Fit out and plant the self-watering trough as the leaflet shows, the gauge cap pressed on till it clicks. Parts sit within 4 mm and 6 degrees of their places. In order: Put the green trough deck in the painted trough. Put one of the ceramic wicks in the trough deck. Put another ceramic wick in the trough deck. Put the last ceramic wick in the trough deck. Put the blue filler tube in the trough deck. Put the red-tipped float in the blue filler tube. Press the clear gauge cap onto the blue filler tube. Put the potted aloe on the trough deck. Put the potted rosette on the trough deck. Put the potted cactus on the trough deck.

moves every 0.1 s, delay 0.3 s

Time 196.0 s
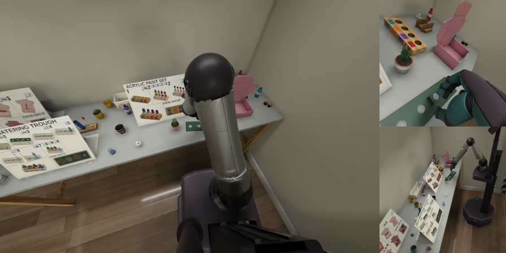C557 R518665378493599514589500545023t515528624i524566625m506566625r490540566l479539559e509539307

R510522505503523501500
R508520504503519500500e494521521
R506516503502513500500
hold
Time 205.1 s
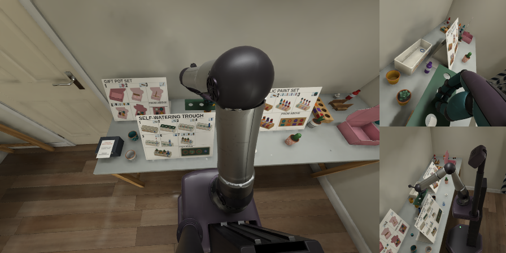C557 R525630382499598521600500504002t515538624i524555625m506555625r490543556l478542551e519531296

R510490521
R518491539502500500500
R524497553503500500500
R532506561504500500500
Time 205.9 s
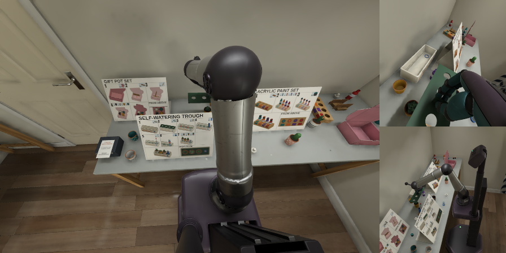C557 R531628397499597523600500504002t515538624i524555625m506555625r490543556l478542551e518535305

R555524547
R559526541504500500500
R562528537e526530536
R564529531503500500500e529530533
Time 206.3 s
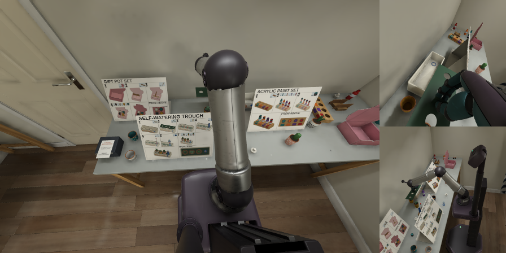C557 R544634415499597525600499505002t515538624i524555625m506555625r490543556l478542551e520544319

R565530526503500500500e531530530
R567532520504500499500e532530526
R566533516504500499500e532530523
R561534511504499499500e529528520
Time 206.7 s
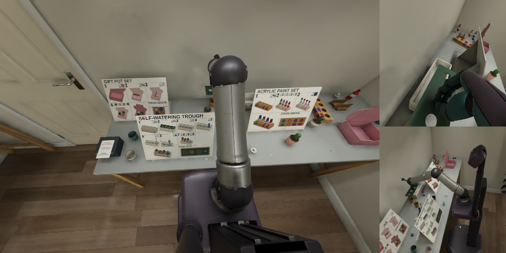C557 R562643428499596528600499505002t515538624i524555625m506555625r490543556l478542551e527553331

R553533507
R540529503503500500500
R527524501502500500500
R515515500
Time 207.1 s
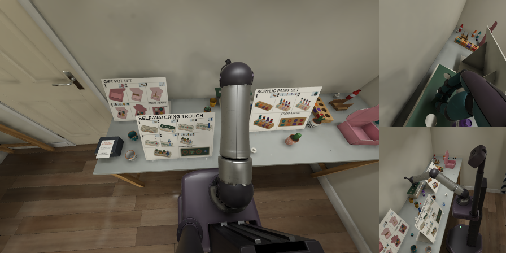C557 R582653434500595531600498505002t515538624i524555625m506555625r490543556l478542551e536562338

hold
hold
hold
R500500499
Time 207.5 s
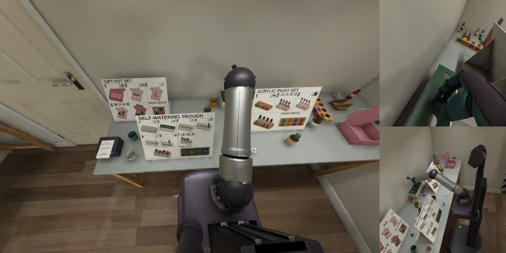C557 R592661435500594533600498505002t515538624i524555625m506555625r490543556l478542551e541568342

hold
R500500499
R502500499
R504501499
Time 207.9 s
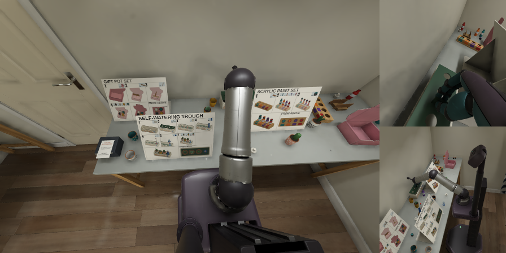C557 R593662435500594533600498505002t515538624i524555625m506555625r490543556l478542551e541569342

R506502499
R506503499
R506503499
R506503499
R507503500
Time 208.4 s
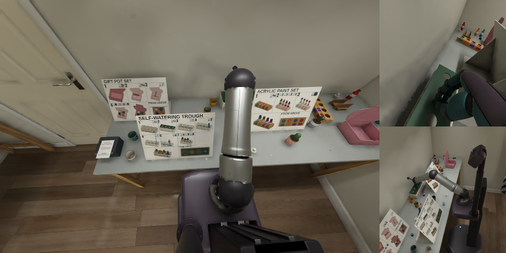C557 R594663435500594533600498505002t515538624i524555625m506555625r490543556l478542551e542569342

R506504500
R504505499
R502507499
R501507498
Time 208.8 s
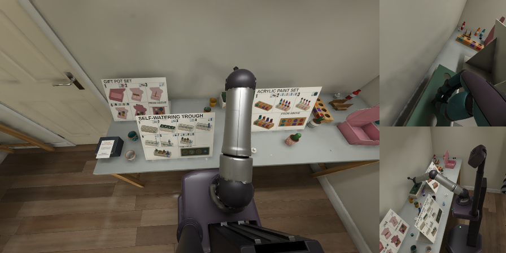C557 R596664435500594533600498505002t515538624i524555625m506555625r490543556l478542551e543570343

R500507498
R500505497
R500504496
R500505497
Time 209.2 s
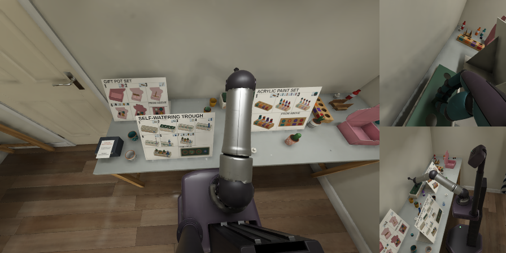C557 R597666435500594533600498505002t515538624i524555625m506555625r490543556l478542551e543572344

R500506498
R500506500498500499500
R500506501497500499500
R500506501495500499500
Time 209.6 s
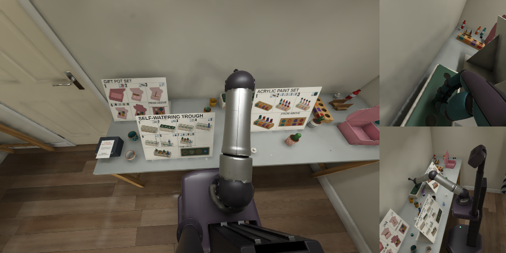C557 R597668435500594533600498505002t515538624i524555625m506555625r490543556l478542551e543572344

R500507501494500500500
R500506502494500500500
R500507502494500500500
R500507501494500500500
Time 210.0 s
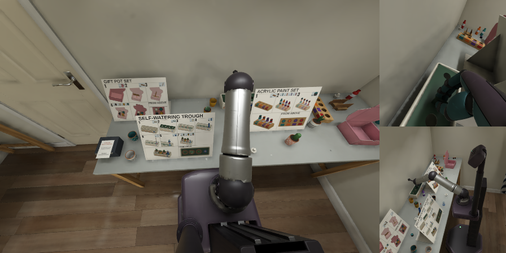C557 R597671435501595531600497505002t515538624i524555625m506555625r490543556l478542551e543575345

R500506501495500500500
R500507500
R500507499
R500507500
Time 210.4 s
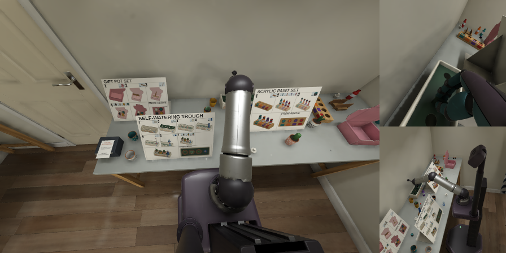C557 R597673436501597525600498506002t515538624i524555625m506555625r490543556l478542551e545578346

R500507499
R499507499
R500507499
R500507499
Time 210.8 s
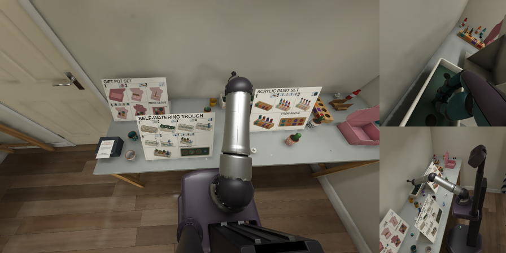C557 R597675436501598521600498506002t515538624i524555625m506555625r490543556l478542551e546581347

R500507499
R500506499
hold
hold
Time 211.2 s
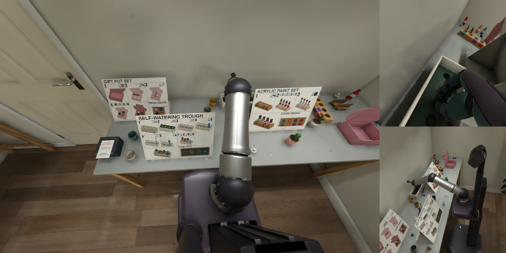C557 R597678436501598521600498506002t515538624i524555625m506555625r490543556l478542551e546583348

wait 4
R499500498
hold
hold
hold
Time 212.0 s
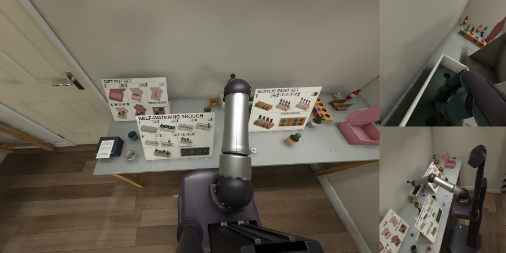C557 R597680436501598521600498506002t516538624i524555625m506555625r490543556l478542551e546584348

R500500499t501511496m499495498
Rt500505498i500498499m500498499
Rt500499500i500501500m500501500
Rt500497500i500503500m500503500
Rt500496500i500504500m500504500
Rt500494500i500506500m500506500r500498502l500499501
Rt500496500i500504500r500498506l501498505
Rl501497504
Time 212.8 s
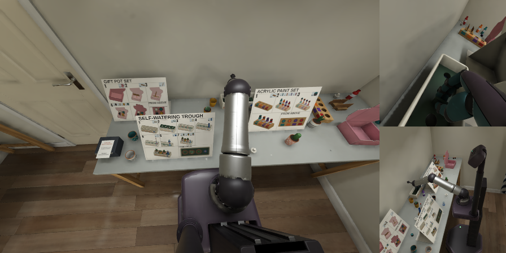C557 R597680436501598521600498506006t515536624i524557625m506557625r490543556l478542551e545584348

Rl500499504
Rr500500502l500500503
Rr500500502
Rr500500502
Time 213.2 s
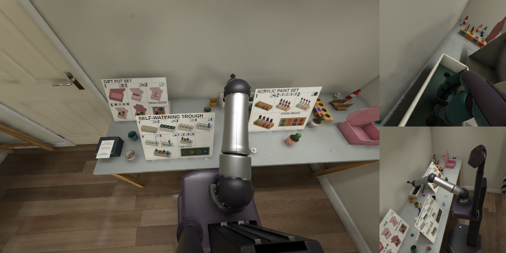C557 R597680436501598521600498506016t515532624i524562625m506562625r490540561l479540555e545584348

Rr500500502l500500501
Rr500500502
Rr500500502l500500501
hold
R500488499l501499501
R499473499t500497500i500503500m500503500
R498453497t500494500i500506500m500506500
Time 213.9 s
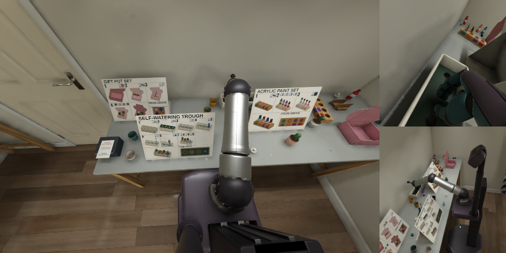C557 R597680436501598521600498506016t515532624i524562625m506563625r490540566l478540559e545584348

R495439495e500462484
R489431489499501500500e496456479
R482429483498503500500e491453476
R473434474497504500500e484452472
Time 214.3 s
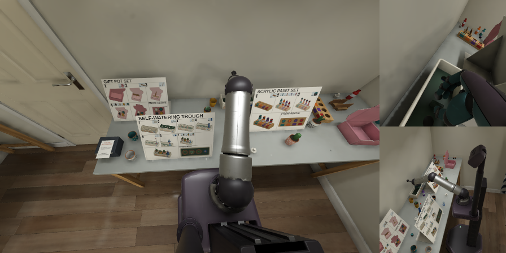C557 R597672435501598521600498506024t515528624i524566625m506567625r490540566l479539560e545580347

R465441466497505500500
R460451456496506500500
R457460449496506501500
R457470443496506501500
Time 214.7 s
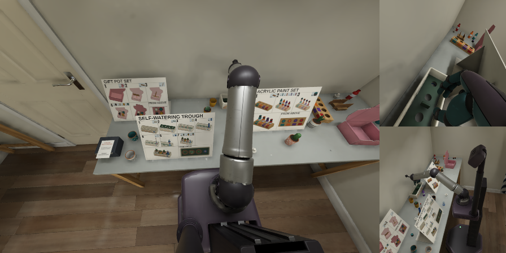C557 R592653432501598520600498503027t515526624i524568625m506568625r490540566l479539560e543565340

R458479438496506501500
R463488433496506501500
R468496429496505501500
R476503426496505501500
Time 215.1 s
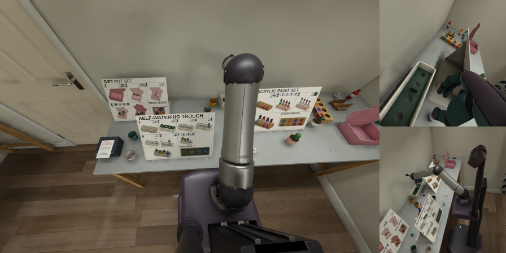C557 R578638415502599516600498497027t515526624i524568625m506569625r490540566l479539560e535550328

R485509424496506501500e495475460
R495515424496506501500e500479464
R505520425496506501500e503483469
R514525427496505501500e505487475
